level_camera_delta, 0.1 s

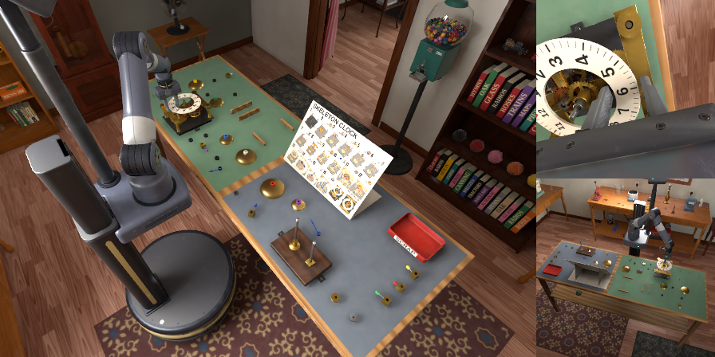R -468 980 1279, 1 100 0, -80 0 -60, 40. Base. Camera 1099, 0 77 64, 100 1 0

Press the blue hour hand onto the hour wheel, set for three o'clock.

R500490499 B500500500
